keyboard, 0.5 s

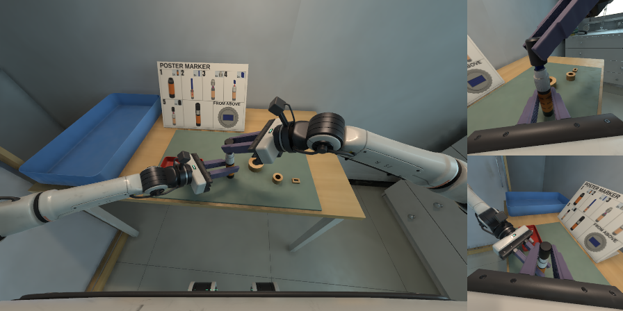R -12 337 340, -72 54 43, 51 0 86, 29. L -4 450 346, 80 37 47, 51 0 -86, 28. Base. Head 0 49. Camera 1278, 0 75 66, 100 0 0

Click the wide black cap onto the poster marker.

R> f7 w1 x29 L> x28
